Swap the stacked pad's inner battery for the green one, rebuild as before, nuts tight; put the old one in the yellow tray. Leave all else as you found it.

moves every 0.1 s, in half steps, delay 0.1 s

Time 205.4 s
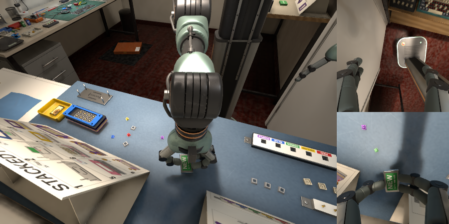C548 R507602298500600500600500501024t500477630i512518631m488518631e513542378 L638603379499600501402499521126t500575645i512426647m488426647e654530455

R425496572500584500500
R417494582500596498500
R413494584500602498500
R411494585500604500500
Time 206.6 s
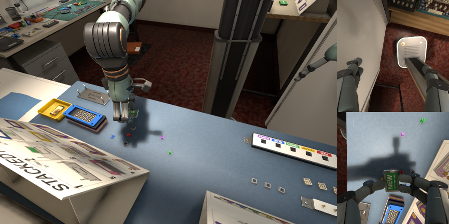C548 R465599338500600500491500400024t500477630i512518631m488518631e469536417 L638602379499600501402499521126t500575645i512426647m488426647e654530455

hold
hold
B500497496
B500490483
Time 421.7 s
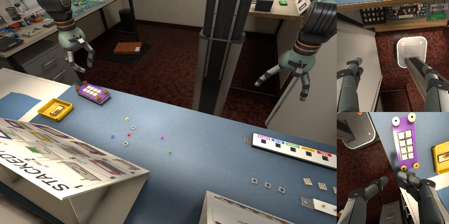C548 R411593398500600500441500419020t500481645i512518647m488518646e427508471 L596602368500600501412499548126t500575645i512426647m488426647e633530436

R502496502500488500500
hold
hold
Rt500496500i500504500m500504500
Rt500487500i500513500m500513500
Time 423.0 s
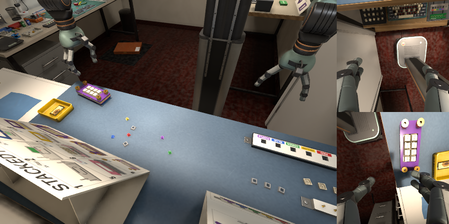C548 R411592399500600500450500414079t500451646i512547647m488548647e426506472 L596602368500600501412499548126t500575645i512426647m488426647e633530436

hold
hold
hold
hold
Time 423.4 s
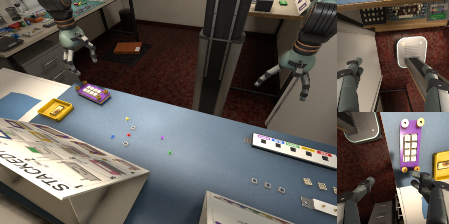C548 R411592399500600500450500414079t500451646i512547647m488548647e426506472 L596602368500600501412499548126t500575645i512426647m488426647e633530436

hold
hold
hold
hold
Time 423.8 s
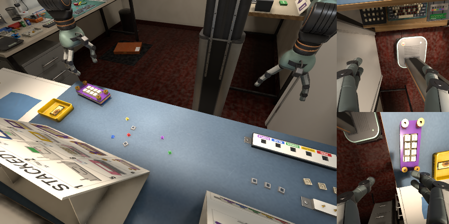C548 R411592399500600500450500414079t500451646i512547647m488548647e426506472 L596602368500600501412499548126t500575645i512426647m488426647e633530436

done
